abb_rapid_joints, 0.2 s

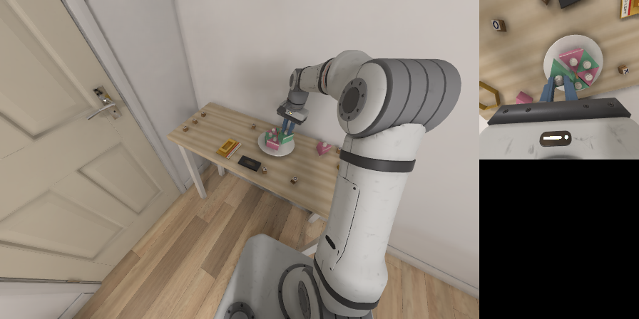R joints -25 28 88 0 63 41, 578 243 931, 1 1 -100, 28 96 1, 18. Torso joints 383. Base. Camera -8 185 1408, 56 28 -78, 45 -89 0
MoveAbsJ [-25.1,28.3,88.5,0.1,62.7,41.3], vmax, fine, tool0;
g_MoveTo 18.2;
Set_torso [383.0];
Set_base [0.0,0.0,0.0];

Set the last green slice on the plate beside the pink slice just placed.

MoveAbsJ [-25.2,28.6,88.6,0.1,62.4,41.3], vmax, fine, tool0;
g_MoveTo 16.2;
Set_base [-0.2,0.0,0.0];
